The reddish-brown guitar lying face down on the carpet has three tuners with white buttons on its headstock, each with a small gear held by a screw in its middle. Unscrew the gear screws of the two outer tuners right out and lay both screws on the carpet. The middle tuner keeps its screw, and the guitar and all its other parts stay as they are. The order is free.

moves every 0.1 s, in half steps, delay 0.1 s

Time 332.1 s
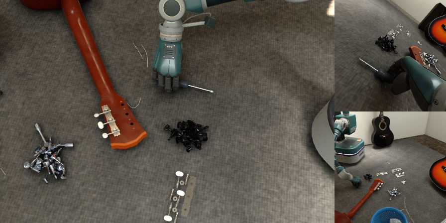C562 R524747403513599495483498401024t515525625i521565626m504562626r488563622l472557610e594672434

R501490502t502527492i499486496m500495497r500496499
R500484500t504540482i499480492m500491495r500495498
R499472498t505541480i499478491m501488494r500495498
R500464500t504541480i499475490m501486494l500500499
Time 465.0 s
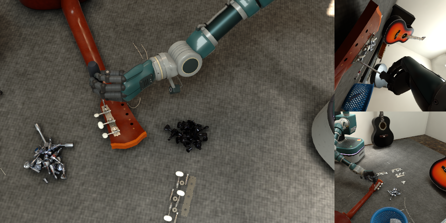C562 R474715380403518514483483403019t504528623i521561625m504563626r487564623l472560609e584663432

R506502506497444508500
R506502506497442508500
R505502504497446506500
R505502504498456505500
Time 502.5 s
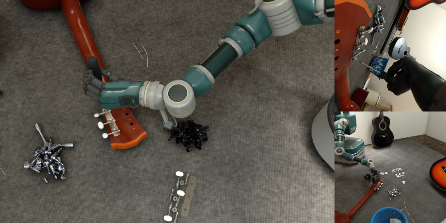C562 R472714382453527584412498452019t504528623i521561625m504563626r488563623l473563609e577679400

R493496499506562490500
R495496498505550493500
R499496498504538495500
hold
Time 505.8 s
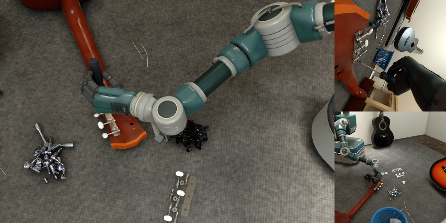C562 R473715381449526582415496448019t503528623i521560625m504563626r488564623l473563609e579678410

R511504503496436509500
R509504504494436510500
R510502506494440510500
R509502504496446509500e514466547
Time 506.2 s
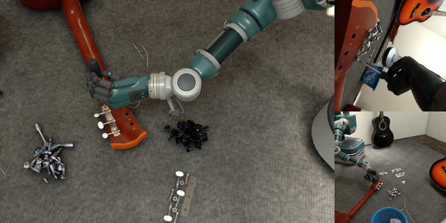C562 R473715381417523550446488416019t504528623i521560625m504563626r488564623l473563609e585670427

R507502505497452508500e506470533
R506502506498454505500e498470522
R506502506498456505500e489468513
R506502506497454506500e478466500
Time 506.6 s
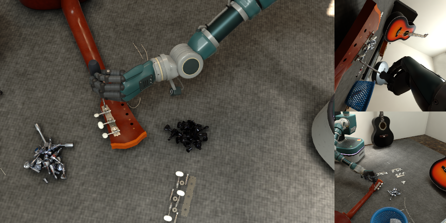C562 R474715381404519519478484404019t504528623i521561625m504563626r488563623l473563609e584663432

R505502504496446509500
R506502506496442509500
R506502506497444506500
R505502504498454505500
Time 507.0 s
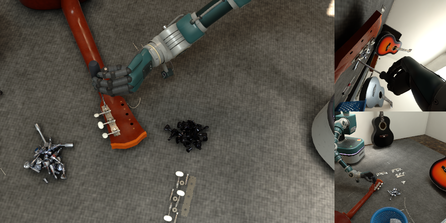C562 R474715381402512482515481403019t504528623i521561625m504563626r488563623l473563609e578661427

R503500501500466504500
R500496500499478503500
R500496500
hold
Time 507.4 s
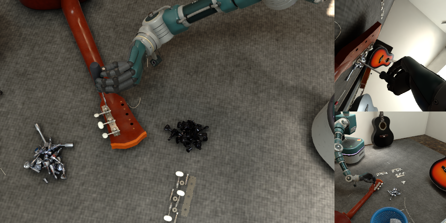C562 R475716381408510461536480409019t504528623i521560625m504563626r488563623l473563609e574665418

hold
R502496499t505523493i500490497m500493497r499497499
hold
hold
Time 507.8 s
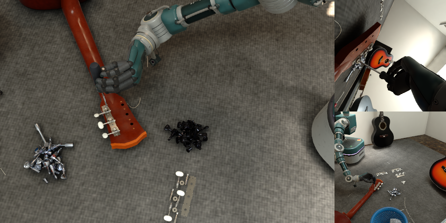C562 R475716380408510461536480409019t504528623i522560625m504563626r487564623l473563609e574665418

R501490502501500502500
R499486503501502502500
R498486501502516499500
R499490498503530496500
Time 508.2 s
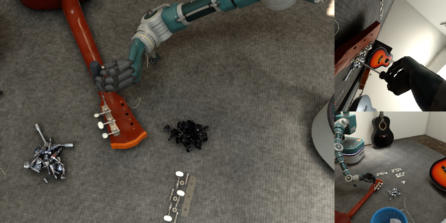C562 R474714381407510465532481407019t504528623i522560625m504563626r486564623l473563609e575662422

R502492495503544494500
R501494493504554491500
R501498493504558491500e531504533
R501500493504552491500
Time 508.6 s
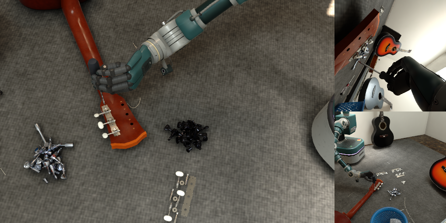C562 R474713381401516501496483402019t504528623i522560625m504563626r486564623l473563609e582659433

R501500493504546491500
R502498495504542491500
R500498496503540494500
R497498495503546494500
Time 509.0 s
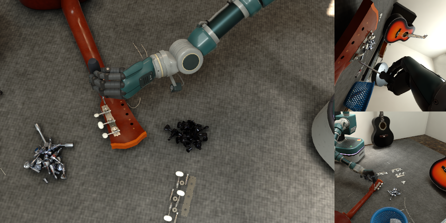C562 R474713381407522531466486407019t504528623i522560625m504563626r486564623l473563609e587668432

R495498496505556493500
R495500496507564487500
R493500495509572486500
R490500494508582485500
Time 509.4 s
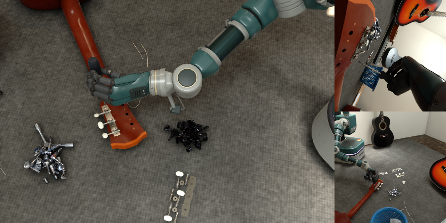C562 R473713382431526568429493430019t504528623i522560625m504563626r486564623l473563609e583676418

R492498493508582485500
R494496494507574487500
R495496498507566492500
R495496498505554493500
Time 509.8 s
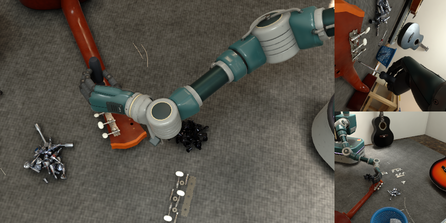C562 R473715382478527594403503477019t504528623i522560625m504563626r486564623l473563609e574679387

R496496497504540495500
R500496500504524498500
hold
hold
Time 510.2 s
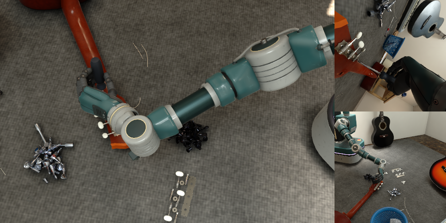C562 R473715382498526597400507496019t504528623i522560625m504563626r486564623l473563609e569672371

hold
hold
R497496499t504523493i498490496r501496499
hold
hold
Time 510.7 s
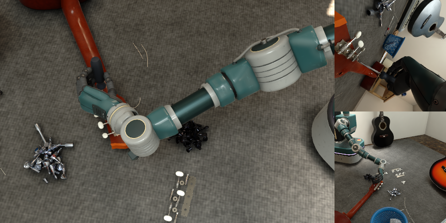C562 R473715382498526597400506496019t504528623i521560625m504563626r487564623l473563609e569672370

R500498500
hold
R502500499
hold
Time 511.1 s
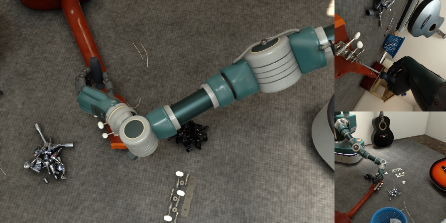C562 R472715382498526597400506496019t504528623i521560625m504563626r487564623l473563609e569671369

R502502499
R502502499
R502502499501500502500
hold
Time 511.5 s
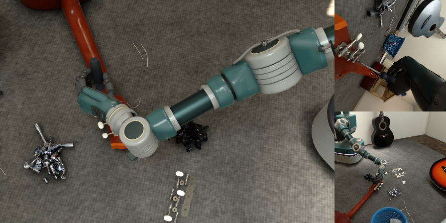C562 R472715382498526597400506496019t503528623i521560625m504563626r487564623l473563609e569671368

hold
hold
R502500499500496500500
R504500498498492501500
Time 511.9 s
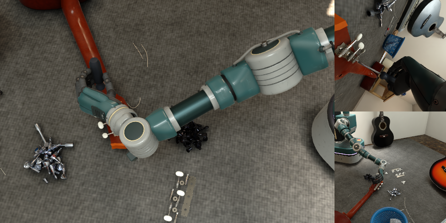C562 R472716382497525597400506496018t503528623i521560625m504563626r487564623l473563609e569672369

R504502500499486503500
R504502500497478504500
R507502501496468505500
R509502500497458506500e533530609
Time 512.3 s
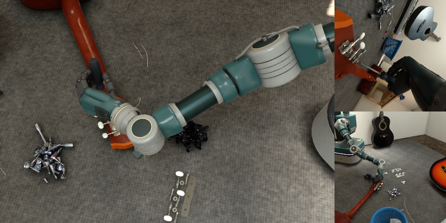C562 R472715381485526595401503483018t503528623i521560625m504563626r487564623l473563609e573679383

R510502502496448509500
R510502502496440509500
R513502502494436510500t507522493r501495499
R513502502494436510500
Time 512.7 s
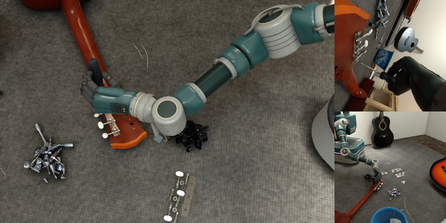C562 R473715381449527582415496448018t503528623i521561625m504563626r487564623l473563609e580680409

R512502505495436512500
R509502504497436511500
R509502504496440509500
R509500504495446507500e511462551
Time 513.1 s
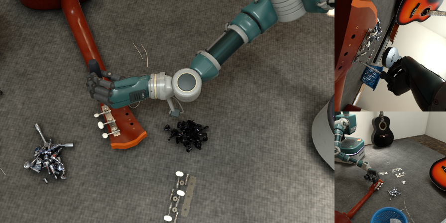C562 R473715380417523550446488416019t504528623i521561625m504563626r487564624l473563609e586672427

R507500505497450506500e496458536
R506502506497454506500e487456523
R505502504497454506500e481460512
R505500504497452508500
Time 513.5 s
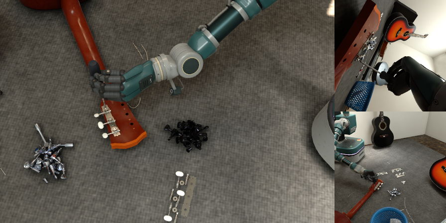C562 R474715380404519519478483404019t504528623i521561625m504563626r487564624l473563609e584663432

R506500506496446509500
R506500508496442509500
R506500506497446506500
R505500504498456505500
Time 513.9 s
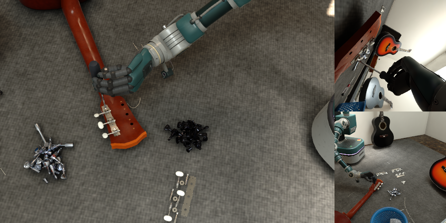C562 R474715381403512481516481403019t504528623i521561625m504563626r487564623l473563609e578661427

R504500503498468505500
R503500501499478503500
hold
hold
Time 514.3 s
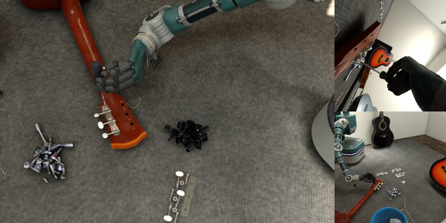C562 R475715381408510461537480409019t504529623i521561625m504563626r487564623l473563609e574664419

hold
R500494500
R501488502503504501500
R498486501502516499500
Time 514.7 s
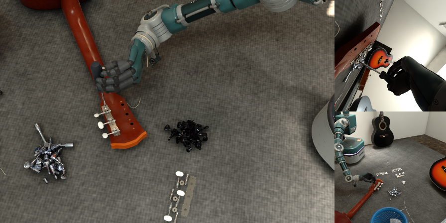C562 R475715380408510462536481409019t504528623i521561625m504563626r487564623l473563609e575663420

R497486499503532496500
R499492494503546494500
R501494493504554491500e530484548
R500498491504556491500
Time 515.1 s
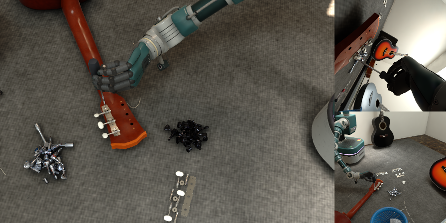C562 R474713381402515490507482402019t505528623i521561625m504563626r487564623l473563609e580658432

R500498491504552491500
R501500493504546491500e529544498
R500498496503542494500
R498498496503542494500
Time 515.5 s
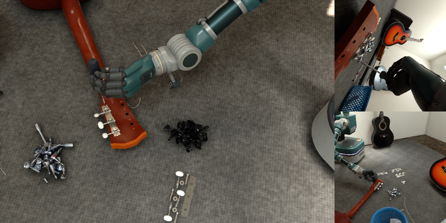C562 R474713380405520524473485405019t505528623i521561625m504563626r487564623l473563609e586665433

R495498496505546493500t504522494i500489496m500493497r500495498
R494496494506556490500
R494500494506562490500
R493500495507572487500
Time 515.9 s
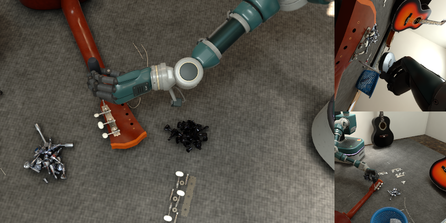C562 R473713381422525558439490421019t504528623i522560625m504563626r487563623l473563609e584673423

R491500496508582485500
R490498494508582485500
R493498495507574487500
R492494497507566492500
